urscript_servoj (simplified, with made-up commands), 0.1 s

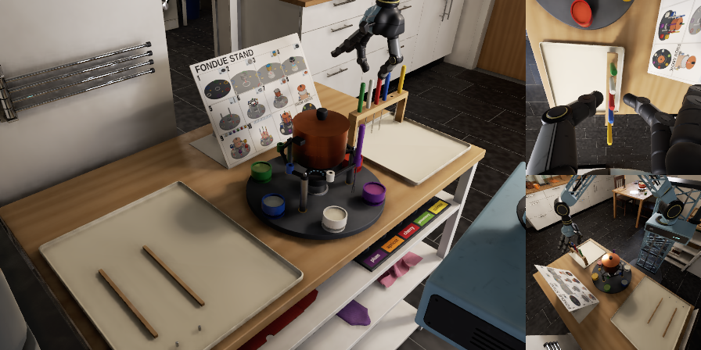R joints 51 44 16 85 -12 50 -25, 658 -491 239, 6 -1 -100, 99 -11 6, 34, tips 0 -29 176, 30 123 159, 0 27 178, -30 122 159. Torso joints 643. Camera 71 637 727, 55 -61 -57, -74 -67 0
servoj([0.8849, 0.7596, 0.2872, 1.4857, -0.2159, 0.8807, -0.4335])
rq_move(199)
set_thumb([0.000, -0.029, 0.176])
set_index([0.030, 0.123, 0.159])
set_middle([0.000, 0.027, 0.178])
set_ring([-0.030, 0.122, 0.159])
set_torso([0.643])

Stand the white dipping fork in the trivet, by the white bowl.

servoj([0.8809, 0.7720, 0.2837, 1.4856, -0.2182, 0.8688, -0.4315])
set_index([0.030, 0.125, 0.157])
set_ring([-0.030, 0.126, 0.156])
